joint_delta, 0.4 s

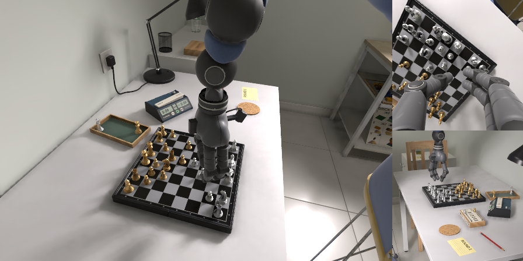R joints 121 23 -118 131 -60 12 65, 544 -47 106, -1 0 -100, -63 78 1, 20, tips 0 -22 177, 15 20 178, -15 20 178. Torso joints 537. Camera 442 338 532, 26 -74 -62, -93 -36 4

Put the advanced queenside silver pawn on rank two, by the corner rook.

R499538483483485500623500t500500500i500500500m500500500 T501
